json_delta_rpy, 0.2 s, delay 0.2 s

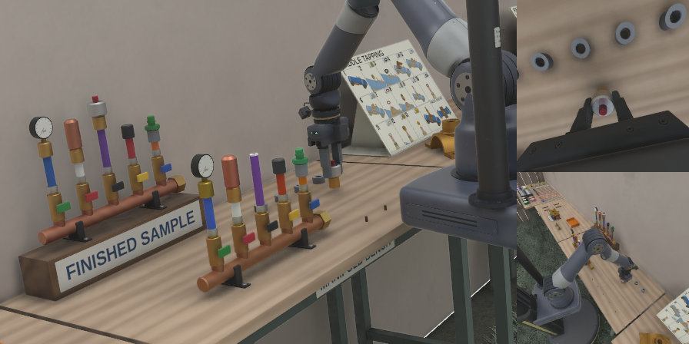R 534 2 55, 0 0 -100, 25 -97 0, 36. Base. Camera -971 1297 562, 79 -57 -24, -60 -79 -13

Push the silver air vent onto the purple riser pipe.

{"arm": {"position": {"x": -19.5, "y": 32.1, "z": 27.5}, "grip": 0.00}}
